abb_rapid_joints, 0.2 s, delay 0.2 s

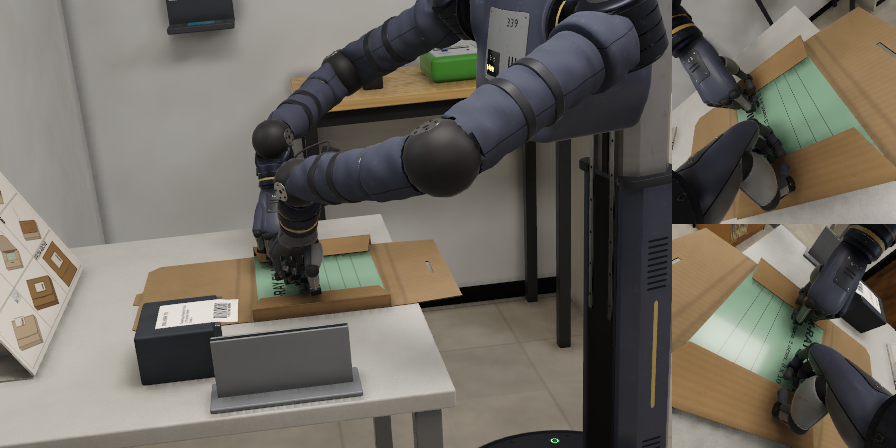R joints 47 53 -70 104 73 -58 -25, 451 -196 7, -8 -20 -98, 34 92 -21, 5, tips 17 32 106, 18 62 108, 6 43 73, -10 40 66, -21 39 59. L joints 70 17 -98 85 82 -54 -26, 463 -31 7, 2 24 -97, 6 97 24, 2, tips 18 -34 105, 18 -59 107, 6 -44 67, -10 -41 60, -22 -40 55. Torso joints 697. Camera 812 1284 616, -27 -90 -34, -94 32 -9
T_ROB_R: MoveAbsJ [47.3,52.9,-70.3,104.0,72.5,-58.4,-24.6], vmax, fine, tool0;
T_ROB_R: g_MoveTo 5.1;
T_ROB_R: Set_thumb [17.5,32.4,105.7];
T_ROB_R: Set_index [18.0,61.6,107.9];
T_ROB_R: Set_middle [6.5,43.4,72.6];
T_ROB_R: Set_ring [-10.0,40.4,65.7];
T_ROB_R: Set_little [-21.3,38.6,59.1];
T_ROB_L: MoveAbsJ [70.5,16.7,-98.3,85.4,81.7,-53.7,-25.8], vmax, fine, tool0;
T_ROB_L: g_MoveTo 2.1;
T_ROB_L: Set_thumb [17.6,-34.1,104.6];
T_ROB_L: Set_index [18.3,-58.9,107.2];
T_ROB_L: Set_middle [6.3,-43.7,67.4];
T_ROB_L: Set_ring [-9.9,-41.4,60.4];
T_ROB_L: Set_little [-21.6,-40.3,54.8];
Set_torso [696.6];

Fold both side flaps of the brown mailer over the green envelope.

T_ROB_R: MoveAbsJ [47.3,53.6,-70.7,104.2,71.9,-59.2,-24.6], vmax, fine, tool0;
T_ROB_R: g_MoveTo 6.6;
T_ROB_R: Set_thumb [17.4,31.6,106.9];
T_ROB_R: Set_index [17.0,63.9,108.9];
T_ROB_R: Set_middle [6.4,43.4,74.2];
T_ROB_R: Set_ring [-10.1,40.5,66.0];
T_ROB_R: Set_little [-21.0,39.3,58.7];
T_ROB_L: MoveAbsJ [71.0,16.4,-99.4,85.2,82.5,-53.1,-25.8], vmax, fine, tool0;
T_ROB_L: g_MoveTo 0.4;
T_ROB_L: Set_thumb [17.4,-35.8,105.5];
T_ROB_L: Set_index [18.4,-57.3,107.0];
T_ROB_L: Set_middle [6.3,-44.4,67.0];
T_ROB_L: Set_ring [-9.9,-41.4,60.5];
T_ROB_L: Set_little [-21.5,-40.3,54.0];
